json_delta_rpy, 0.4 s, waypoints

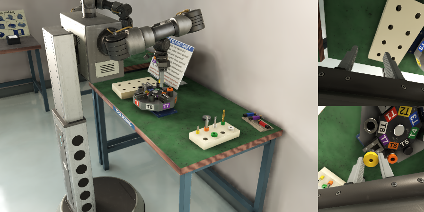R 408 -82 209, 0 0 -100, 42 91 0, 32. L 440 399 232, 0 0 -100, -3 -100 0, 58. Base. Camera -513 -1501 889, 48 75 -45, 84 -54 0

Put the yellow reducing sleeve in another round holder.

{"right": {"position": {"x": -42.7, "y": 161.8, "z": -25.2}, "rotation": {"roll": 0.3, "pitch": 0.0, "yaw": 0.0}, "grip": 0.00}, "left": {"position": {"x": -0.1, "y": -0.1, "z": 0.0}, "rotation": {"roll": -0.1, "pitch": -0.1, "yaw": 0.0}}}
